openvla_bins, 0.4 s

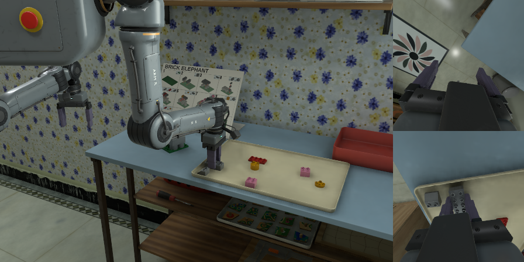R 64 114 1304, 1 92 38, 46 -34 82, 30. L -460 -30 1388, 1 92 38, 100 2 -8, 94. Base. Camera 626, -1 -92 -38

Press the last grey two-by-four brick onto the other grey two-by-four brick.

124 110 127 128 129 129 0 128 128 128 128 128 128 255 128 128 128
